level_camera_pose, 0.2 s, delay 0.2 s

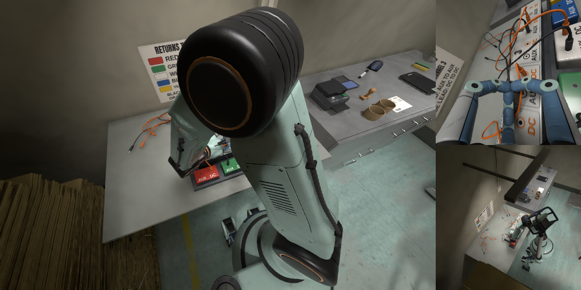R 37 529 365, 56 47 68, 4 81 -59, 0, tips 0 -3 134, 9 8 134, -8 5 133. Base. Camera 1503, 0 85 53, 100 0 0
R509632341556547568504581441000t500500500i500500500m500500500 B500500500

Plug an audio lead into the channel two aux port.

R509634341556547568504580441000t500511492i489491490m511493491
